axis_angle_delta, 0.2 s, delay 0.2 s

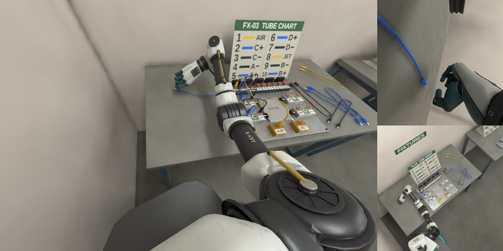R 644 -258 53, 59 52 -62, -66 75 0, 11, tips 18 28 106, 18 65 107, 6 43 74, -10 41 66, -22 40 59. Base. Head -27 48. Camera 144 -39 486, 46 -30 -84, -44 -89 8

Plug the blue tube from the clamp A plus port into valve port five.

position: -0.1 0.0 -0.8; rotation: -0.20 -0.96 0.20 0.1; gripper: 1.1; thumb: -0.1 0.0 0.1; index: 0.0 0.0 0.0; middle: 0.0 0.0 0.0; ring: 0.0 0.0 -0.1; little: 0.0 0.0 -0.1
base: 0.0 0.0 0.0
